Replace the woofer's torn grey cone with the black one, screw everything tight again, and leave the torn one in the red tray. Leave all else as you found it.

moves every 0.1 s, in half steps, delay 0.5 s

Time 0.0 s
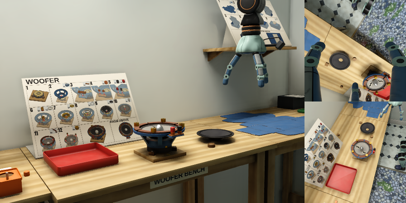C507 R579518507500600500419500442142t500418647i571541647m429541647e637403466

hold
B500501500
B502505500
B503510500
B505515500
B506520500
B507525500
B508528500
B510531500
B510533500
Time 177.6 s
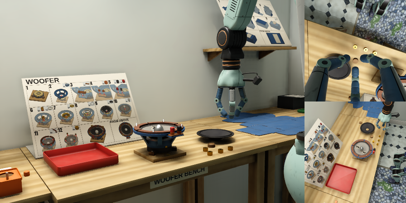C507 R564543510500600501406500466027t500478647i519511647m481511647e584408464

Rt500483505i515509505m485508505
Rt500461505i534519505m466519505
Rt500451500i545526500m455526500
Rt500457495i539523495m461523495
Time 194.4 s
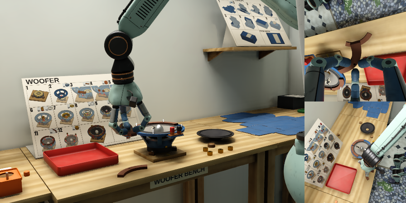C507 R481551467508598516404503528016t500481632i512509633m487508631e540427447

R500548500502514499500
R500536500
R500522500
R500512500
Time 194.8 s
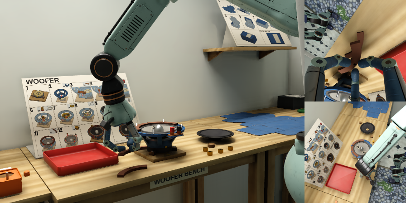C507 R480564466522597513438504578017t500481632i512509633m487508631e530440448

hold
hold
Rt500503499i499496498
Rt500501499i499499499
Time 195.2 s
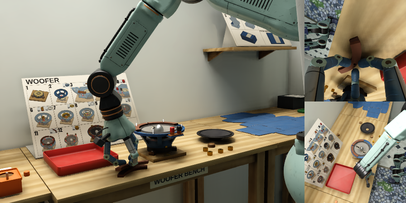C507 R480573466525596511448503585017t500481632i512509633m487508631e525449449

Rt500499500i501501500m499501500
Rt500496500i503502500m497502500
Rt500494500i505503500m495503500
Rt500493500i510505500m492504501
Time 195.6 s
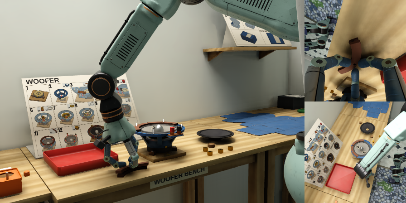C507 R480574466524596511448503585016t500481632i512509633m487508631e524450450

Rm493504502
Ri506502500
hold
hold
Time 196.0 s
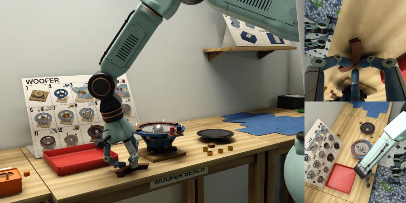C507 R480574466524596511448503585020t500479633i514510633m485509631e524450450

R500496500
R500474500m499500500
R500446500498502501500
R501418502499512506500
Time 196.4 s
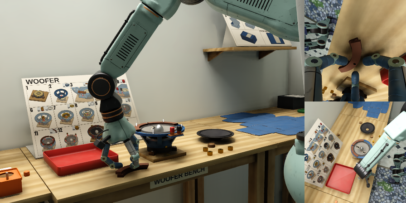C507 R480574466524596511448503585036t500473632i522513633m478513632e524450450

R503396505496524509500
R514394522496530509500
R523408544496532509500
R535438570496532509500
R546468592497534511500
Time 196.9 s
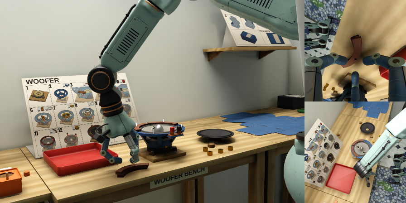C507 R480568466524597511448503586037t500473632i523513633m477513632e526445449

R550486603499534510500
R550496603499532510500
R550500603500532512500
R550502603502532511500
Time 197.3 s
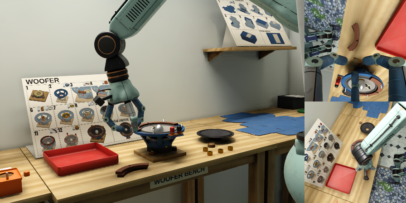C507 R482546471518598504467502594037t500473632i523513633m477513632e538430451

R550504603504532510500
R548508600505530511500
R541520581504524507500
R529530557501516502500
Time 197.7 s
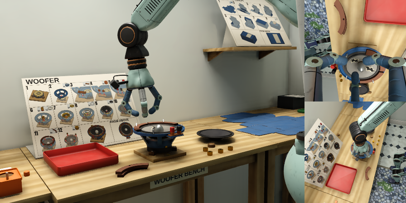C507 R492542493510600499492502600037t500473632i523513633m477513632e548426461

R513522532502508499500
R504508510
hold
hold
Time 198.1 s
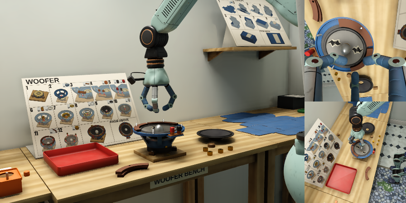C507 R503543515501600499516501599037t500473632i523513633m477513632e556426471

R500520500
R500540500
R500540500
R500528500
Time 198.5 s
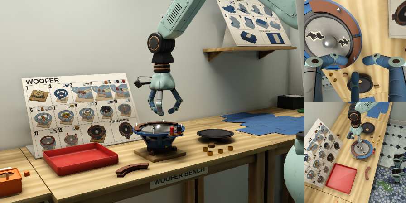C507 R507547524500600500523500597037t500473632i523513633m477513632e556429476

R500514500
R500506500
hold
hold
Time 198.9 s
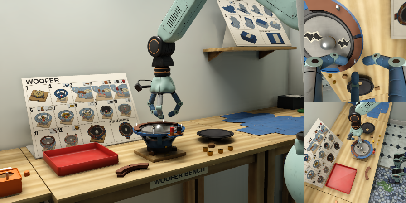C507 R507551523500600500523500597037t500473632i523513633m477513632e555431477

Rt500505500i495497500m504498500
hold
Rt500505500m504498500
Rt500503500i500500499m504498500
